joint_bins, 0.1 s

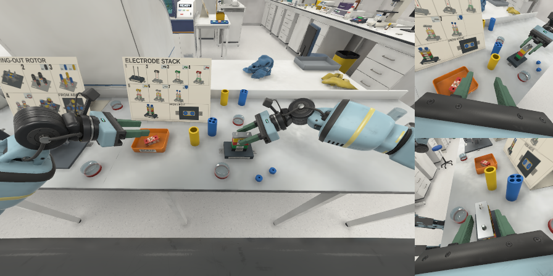R joints 100 49 -89 91 -48 50 -69, 532 -132 99, 1 81 -58, 100 -2 -1, 48. L joints 48 53 -16 128 -110 65 0, 496 218 180, 57 -59 -57, -72 -70 0, 48. Torso joints 440. Base. Head 0 49. Camera 173 0 499, 66 0 -75, 0 -100 0

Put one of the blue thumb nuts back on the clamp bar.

130 131 130 129 129 132 129 111 128 128 128 128 128 128 128 111 128 128 128 128 128 128
